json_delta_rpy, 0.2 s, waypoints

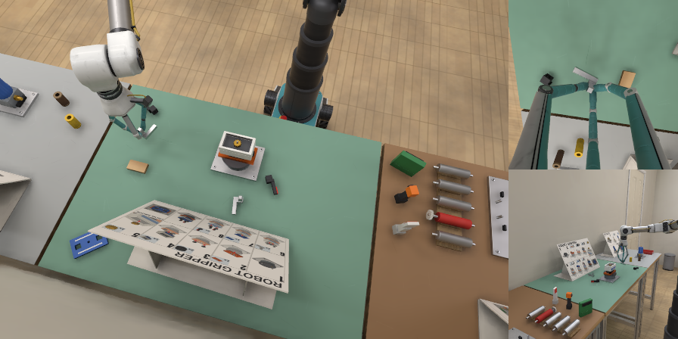R 579 -446 70, 0 0 -100, 96 -30 0, 5, tips 0 -17 199, 5 2 199, -5 2 198. Base. Camera 924 12 875, -38 -9 -92, -29 96 2

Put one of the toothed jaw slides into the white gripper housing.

{"arm": {"position": {"x": -3.2, "y": 23.7, "z": 39.9}, "rotation": {"roll": 0.3, "pitch": 0.1, "yaw": -6.4}, "grip": 0.09, "thumb": {"thumb_x": 0.0, "thumb_y": 24.5, "thumb_z": -8.8}, "index": {"index_x": -10.9, "index_y": -19.5, "index_z": -8.5}, "middle": {"middle_x": 10.7, "middle_y": -18.7, "middle_z": -8.2}}, "base": {"forward": 0.0, "left": -0.1, "turn_left": 0.0}}
